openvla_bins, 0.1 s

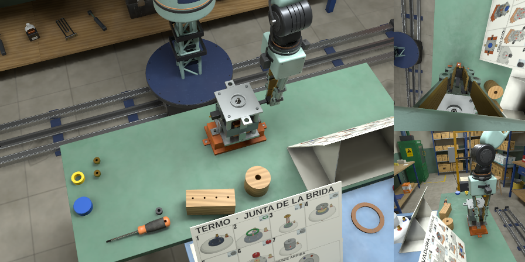R 247 -113 1378, 3 53 85, 30 80 -51, 21. Base. Camera 1286, -3 -53 -85

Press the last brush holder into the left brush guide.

126 128 128 128 128 128 15 128 128 128
